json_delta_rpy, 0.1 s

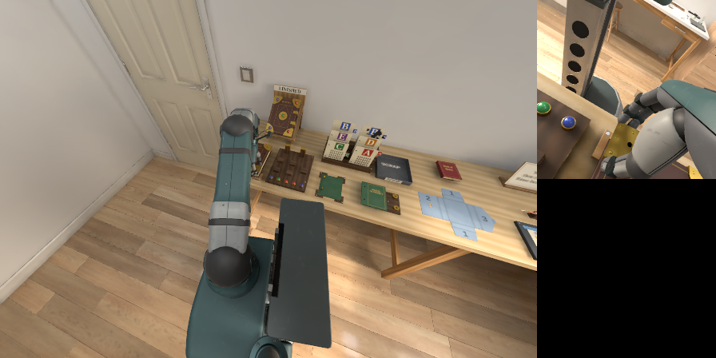R 92 -514 68, -26 -5 -97, 23 97 -11, 46, tips 15 15 125, 24 76 125, 6 77 125. Base. Head -82 52. Camera -50 98 774, 9 -61 -79, -99 -14 0

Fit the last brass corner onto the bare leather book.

{"arm": {"position": {"x": -0.5, "y": -0.5, "z": -0.2}, "rotation": {"roll": 0.0, "pitch": 0.2, "yaw": 0.6}, "grip": 0.33}}
